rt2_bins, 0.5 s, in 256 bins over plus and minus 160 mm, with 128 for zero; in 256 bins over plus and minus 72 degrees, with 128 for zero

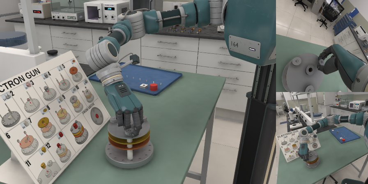R 544 52 121, 0 0 -100, -21 98 0, 17, tips 15 28 124, 24 58 126, 7 63 127, -10 40 66, -22 39 59. Base. Camera 805 635 523, -40 -82 -41, -90 44 -1

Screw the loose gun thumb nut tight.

0 127 129 129 128 129 58 255 128 136 126 127 124 126 128 123 126 128 128 125 128 129 125 128 128 128
